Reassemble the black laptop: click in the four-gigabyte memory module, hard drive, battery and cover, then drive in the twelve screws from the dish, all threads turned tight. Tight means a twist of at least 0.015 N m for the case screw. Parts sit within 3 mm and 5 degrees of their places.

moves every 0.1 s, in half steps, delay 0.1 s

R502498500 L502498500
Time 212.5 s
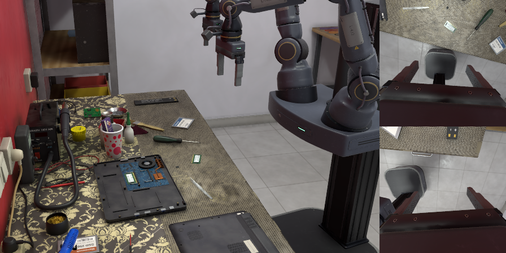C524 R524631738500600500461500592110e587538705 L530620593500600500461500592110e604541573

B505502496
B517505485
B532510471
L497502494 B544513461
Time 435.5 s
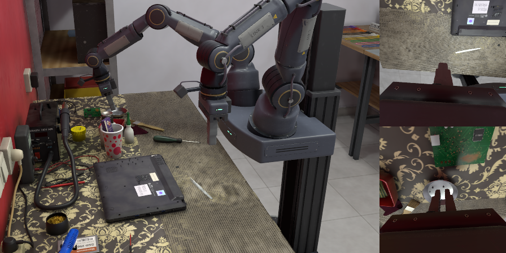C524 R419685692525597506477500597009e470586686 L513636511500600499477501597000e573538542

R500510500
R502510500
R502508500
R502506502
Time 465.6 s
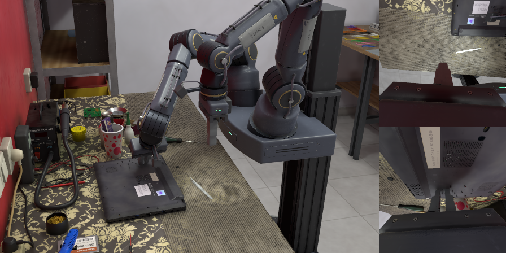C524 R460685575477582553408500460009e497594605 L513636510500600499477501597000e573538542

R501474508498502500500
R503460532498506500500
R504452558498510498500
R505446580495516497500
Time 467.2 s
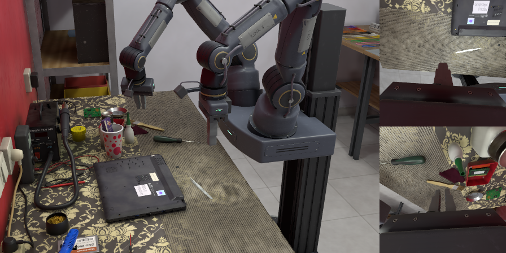C524 R453661641507592539402500518009e489556662 L513636511500600500477500597000e573537542

R450520591492528503500
R447526586490526504500
R445532582490526504500
R444536576493526505500
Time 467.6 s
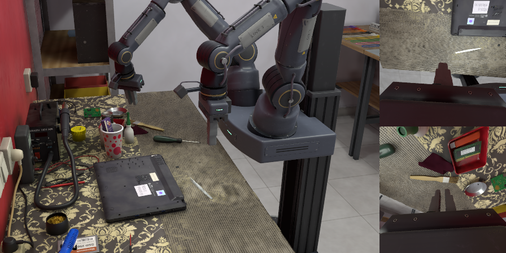C524 R442666660513594531408500538009e485560673 L513636511500600499477501597000e573537542

R441542573493524505500
R436548567495522505500
R437552559495522505500
R452554540494516503500
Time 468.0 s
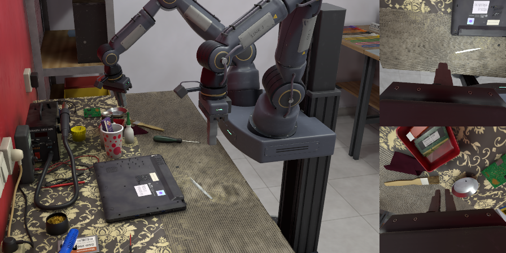C524 R428676675515596524416500554009e477572679 L513636511500600499477501597000e573537542

R472552525496508503500
R487532510
R498508502500502502500
hold
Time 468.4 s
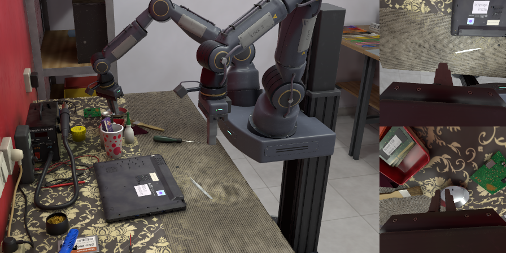C524 R422685680516597521420500559009e473578680 L513636511500600499477501597000e573537542

R502498500
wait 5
R502498500
R502498498
hold
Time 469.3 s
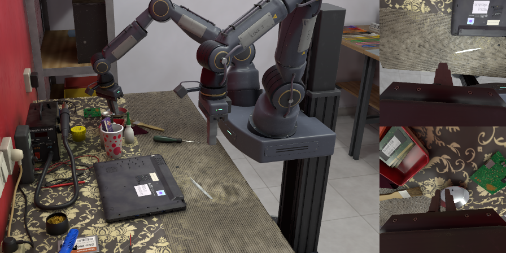C524 R422685680515597521420500560009e473578680 L513636511500600499477501597000e573537542

hold
hold
R496498515
R490498528
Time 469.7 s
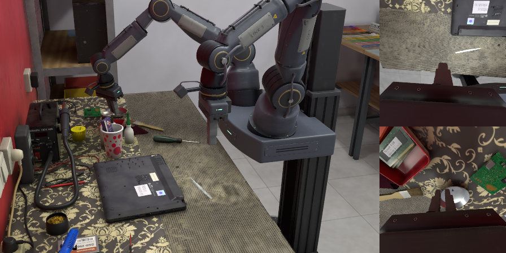C524 R422684681515597521420500560009e473578681 L513636511500600499477501597000e573537542

R489500532
R488500528
R493504517
R499508504
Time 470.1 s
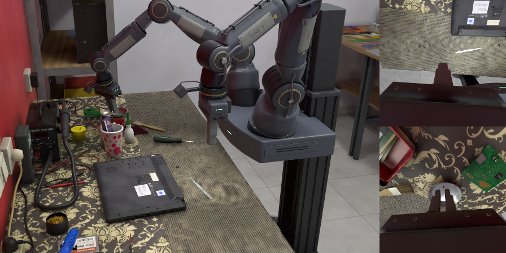C524 R419685686516597521420500560009e472581683 L513636511500600499477501597000e573537542

R502512500
R502512502
R502508502
R502504502
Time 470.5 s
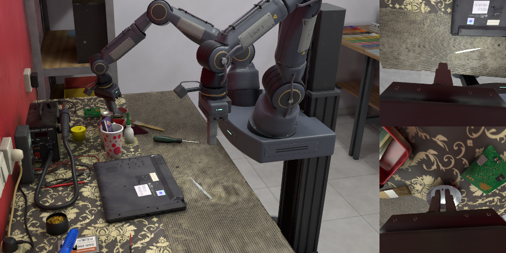C524 R420688686515597521420500560009e472582683 L513636511500600499477501597000e573537542

R502502500
hold
hold
hold
R502498500500500500490
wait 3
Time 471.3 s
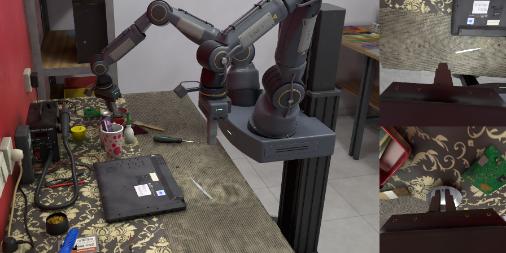C524 R420688686516597521420500560009e471582683 L513636511500600499477501597000e573537542

hold
hold
hold
hold
R502486502
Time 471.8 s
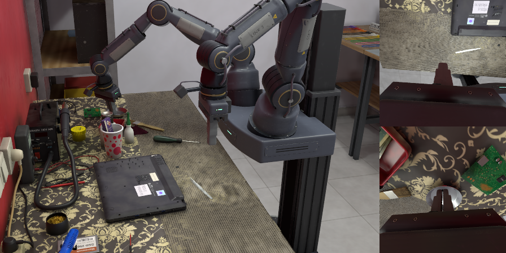C524 R420688686516597521420500560003e471582683 L513636511500600499477501597000e573537542

R504474497
R516466473
R530462446500502500500
R543464428500506500500
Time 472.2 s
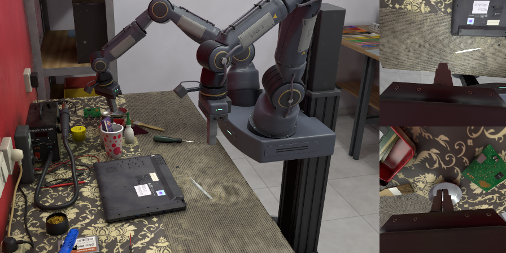C524 R422683682515597521420500560003e474576681 L513636511500600499477501597000e573537542

R553472418500508500500
R557476418500508500500
R561474415500510500500
R561474415500510498500
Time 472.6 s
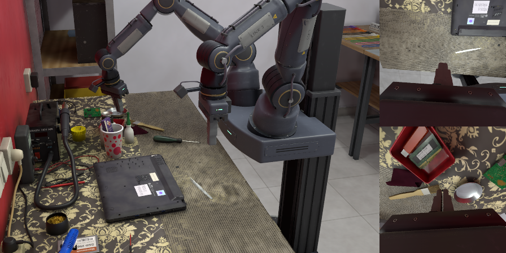C524 R433677665516597520424499564003e479567673 L513636511500600499477501597000e573537542

R559476417500508498500
R559474417500508500500
R561474415500508500500
R559476413500508498500
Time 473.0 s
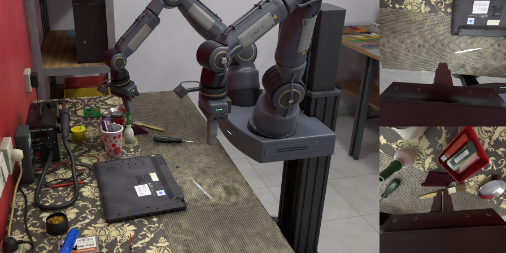C524 R445671646517597519428499569003e484561665 L513636511500600499477501597000e573537542

R555478416500508498500
R553480414498508500500
R552482408498510500500
R545486407500510500500
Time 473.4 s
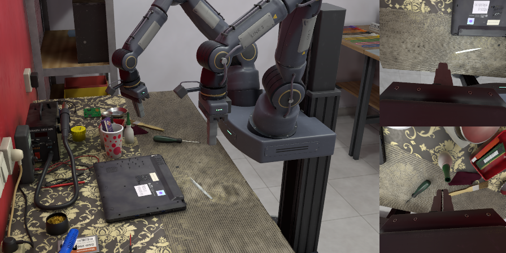C524 R457667627519597518432500574003e488558656 L513636511500600499477501597000e573537542

R539490406500508500500
R534494401500508500500
R524498401498510500500
R515506396498508500500
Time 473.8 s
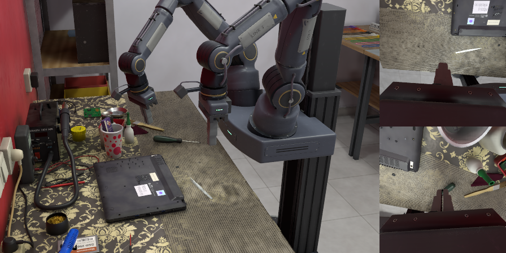C524 R465665606520597517438499578003e490560643 L513636510500600499477501597000e573537542

R508512399500508500500
R497518399500508500500
R488526405498508500500
R487542411498506500500
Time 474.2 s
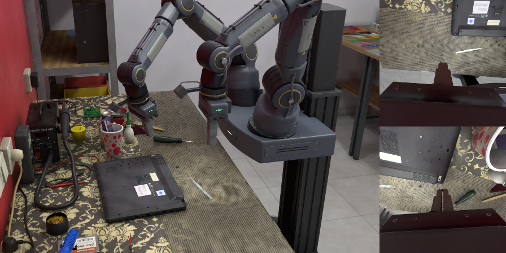C524 R465668583521596516443499582003e489572628 L513636510500600499477501597000e573537542

R492556424498504500500
R501560445
R509554466
R508538485
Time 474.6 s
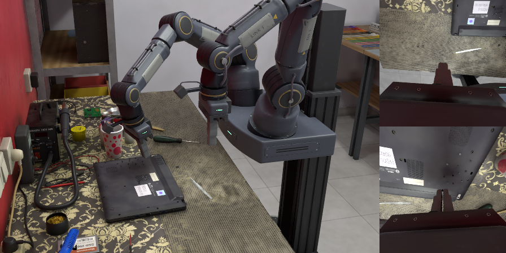C524 R464680568522596515445500583003e488586617 L513637510500600499477501597000e573537542

R502522498
R500514502
R501510504
hold
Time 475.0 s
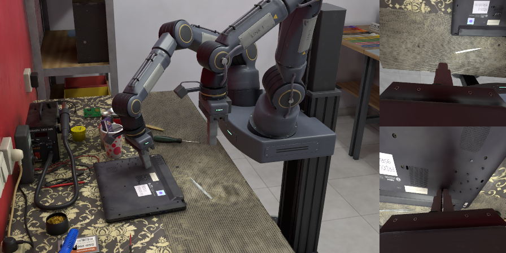C524 R465685567522597514445500583003e488589616 L513636510500600499477501597000e573537542

hold
R500502502500500500510
R502500502500500500507
hold
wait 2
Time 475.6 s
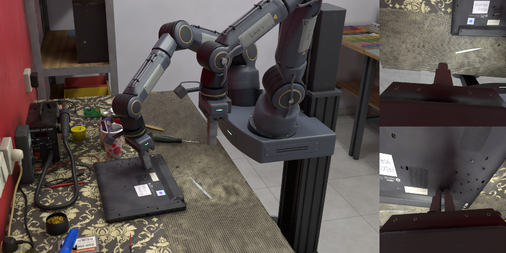C524 R465686567522597514445500583011e488589616 L513637510500600500477501597000e573537542

hold
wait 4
R501498504
hold
hold
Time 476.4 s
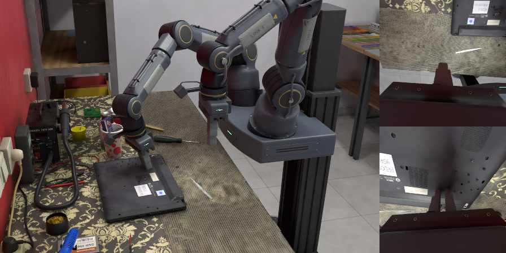C524 R465685567522597514445500583009e488589616 L513636510500600500477501597000e573537542

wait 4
R500488502
R500474502
R502464502
R502462502
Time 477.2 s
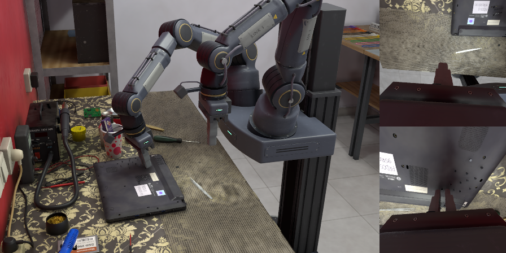C524 R465682567522597514445500583009e488586617 L513636510500600500477501597000e573537542

R500474502
hold
R502498502
hold
R502492502
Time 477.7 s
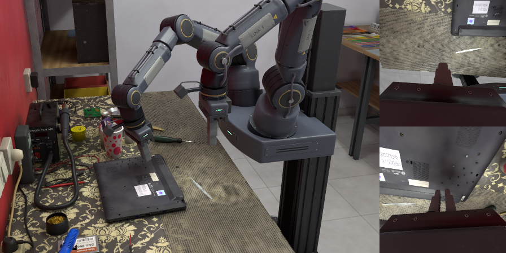C524 R465678567522597514445500583009e489584618 L513636510500600500477501597000e573537542

R500460502
R501426506
R502408522500502502500
R503410542498504502500
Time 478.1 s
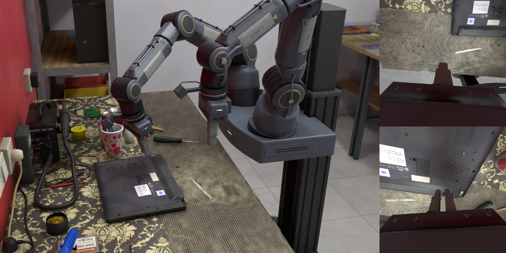C524 R465668568521597514445500583009e491576621 L513636510500600500477501597000e573537542

R504432572499506504500e507426570
R504460597499508504500
R504476609499508504500
R504478611497508507500
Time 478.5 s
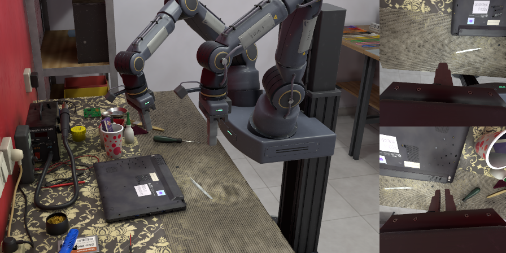C524 R465655584519597512449499586009e493561638 L513636511500600500477500597000e573538542

R506480610497508507500
R504480611499508504500
R502482611499508504500
R504482609497508507500
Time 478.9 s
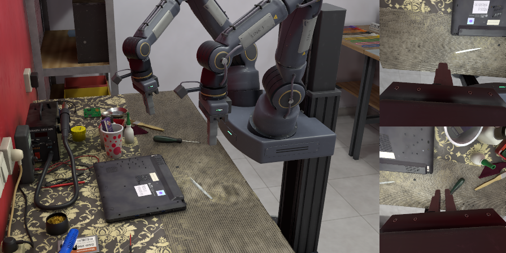C524 R466651608515598509454499589009e499549656 L513636510500600500477500597000e573538542

R506480609499508506500
R506480609499508504500
R504482609499508504500
R504482607499508506500
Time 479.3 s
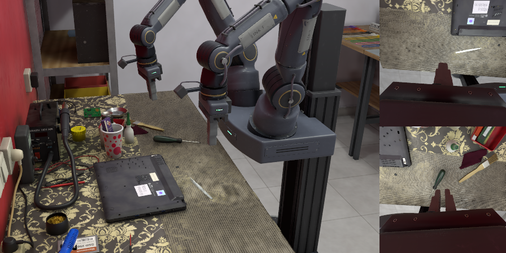C524 R467647631512599506460499592009e508543673 L513636511500600500477500597000e573538542

R504480611499510506500
R504482607497508505500
R503482605497508505500
R504480607499508506500
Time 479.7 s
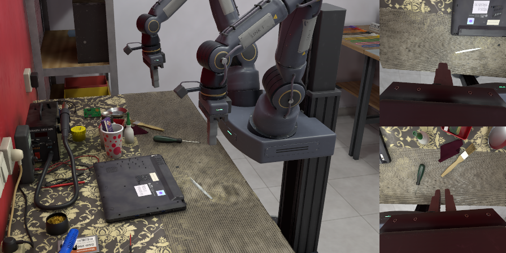C524 R467643655508600503466500594009e520539686 L513636511500600500477501597000e573538542

R505480607499508506500
R504480609499508506500
R504482609499508504500
R505482605499508504500
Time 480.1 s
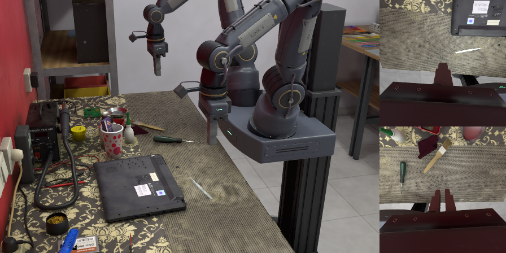C524 R468639678503600501472500596009e531538694 L513636511500600499477501597000e573538542

R505484592499508504500
R504488570499506504500
R503492540
hold
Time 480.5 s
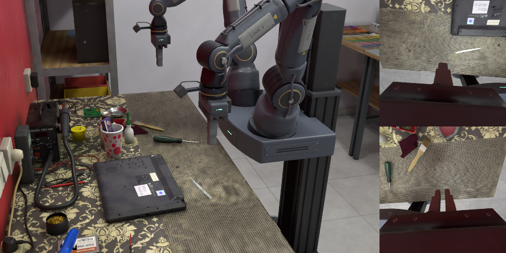C524 R469637696500600500477500597009e536538696 L513636511500600499477501597000e573538542

hold
hold
hold
hold
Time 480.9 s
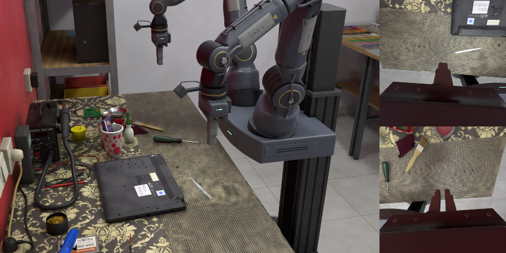C524 R469636696500600500477500597009e536538696 L513636511500600499477501597000e573538542

R502500498
hold
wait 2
B498496500
B493486499
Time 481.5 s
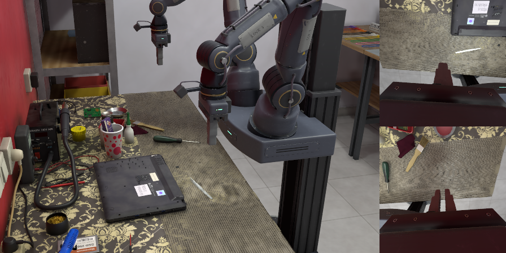C524 R469636696500600500477500597009e536538697 L513636511500600499477501597000e573538543

B488474499
B486470499
B490478500
hold
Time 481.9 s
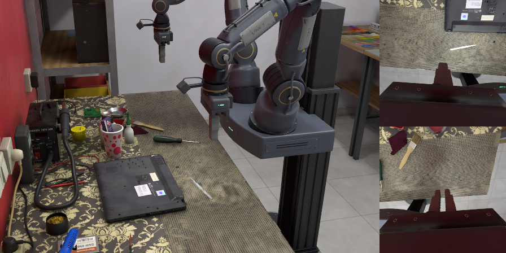C524 R472637708500600500477500597009e539538709 L515636523500600499477501597000e575538554

hold
hold
hold
hold
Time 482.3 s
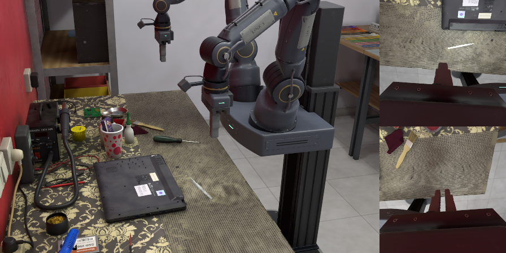C524 R471636707500600500477500597009e539538708 L515637522500600500477501597000e575538554

hold
hold
hold
R509512468500504500540
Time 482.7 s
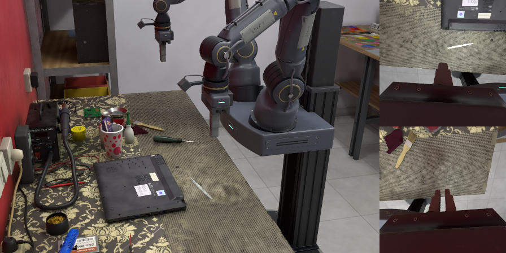C524 R471637708500600500477500597009e539538708 L515636523500600499477501597000e575538554

R516524437500508500500
R520532416500508500500
R522534411500510500500
R523534407500512500500
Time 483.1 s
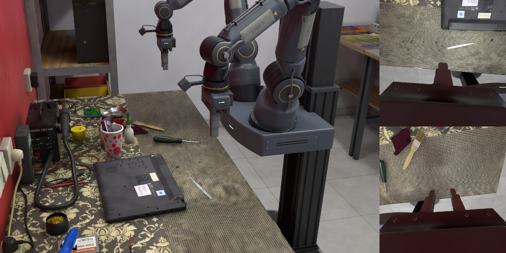C524 R475643692501600500483500599048e536538707 L515636523500600499477501597000e575538554

R523534405500512500500
R523536405498510500500
R523536409498510502500
R523534409500510502500
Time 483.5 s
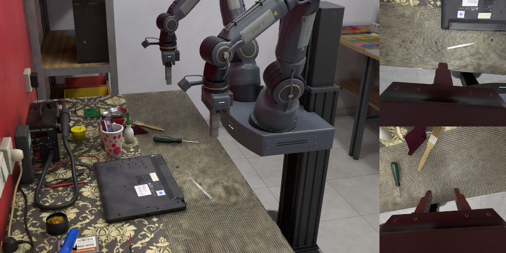C524 R479651671500600500491500600049e527538701 L515636523500600499477501597000e575538554

R521534409500512500500
R521534407498512500500
R521534407498510500500
R523534409498510500500
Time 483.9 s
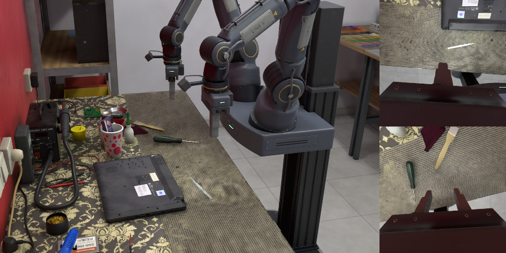C524 R483658653500600501499499600049e519539692 L515636523500600499477501597000e575538554

R523536407498510500500
R521534409498510500500
R521534409500510500500
R518530424500508500500
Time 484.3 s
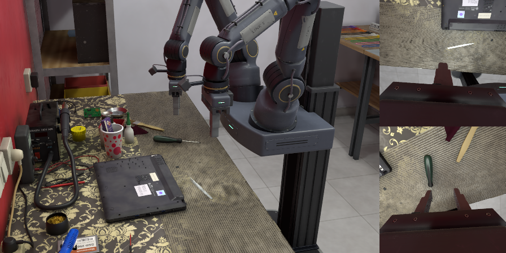C524 R488666631500600501507499600049e510544670 L515636523500600499477501597000e575538554

R515524441
R509512468
R504504489
hold
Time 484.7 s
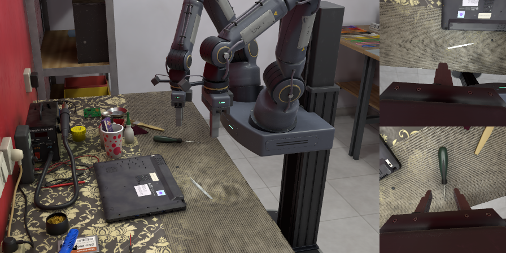C524 R490670622500600501509499600049e509546662 L515636523500600499477501597000e575538554

hold
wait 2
R501498504
hold
R501498504
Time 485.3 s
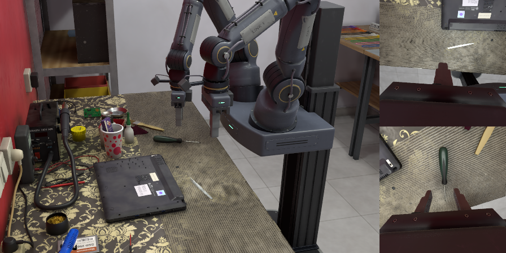C524 R490670623500600500508500600049e508546662 L515636523500600499477501597000e575538554

hold
hold
hold
R503528506500502500500
R503558508500506500500
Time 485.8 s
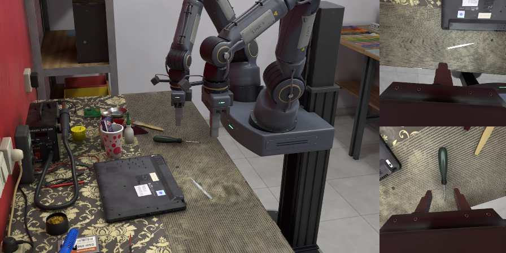C524 R490670623500600500508500600049e508546662 L515636523500600499477501597000e575538554

R503562508
R503552508498504500500
R503542506
R503538504
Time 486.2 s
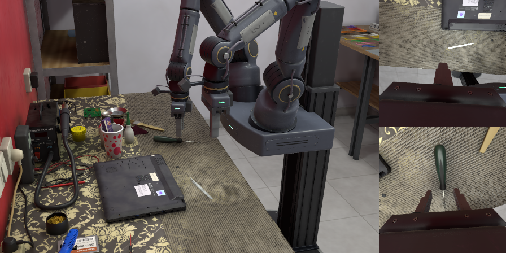C524 R490683624500600500512500599049e503553652 L515636523500600499477501597000e575538554

R502538502
R500536502
R500520502
hold
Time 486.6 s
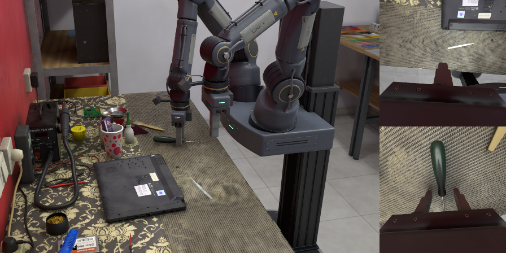C524 R490690624500600500512500599049e500558648 L515636523500600499477501597000e575538554

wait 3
R502500502500500500460
R502500502500500500460
R500498502500500500460
R500498502
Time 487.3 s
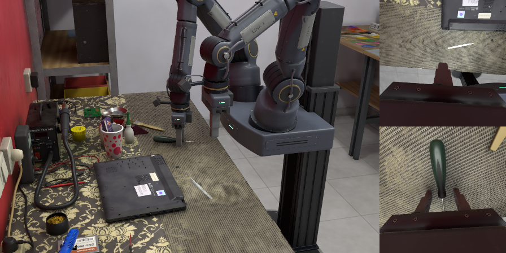C524 R490691624500600500512500599043e500558647 L515636523500600499477501597000e575538554

R500500502500500500460
R502500502500500502472
hold
R500498502500500500500
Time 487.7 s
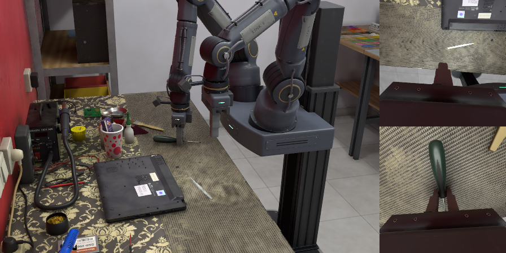C524 R491691624500600500512500599017e501558646 L515636523500600499477501597000e575538554

R500498502
hold
hold
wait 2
R500462502 L481486534509480494540
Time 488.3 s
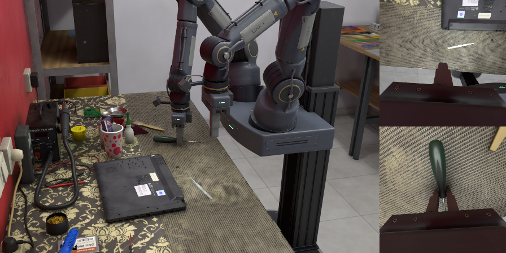C524 R490691624500600500512500599016e500558647 L515636523500600499477501597000e575538554

R500426502 L460474565520458489540
R498402500498494502500 L445468586526444484540
R494400499497486507500 L442466591528440483540
R482410491494466513500 L437464596530438483540
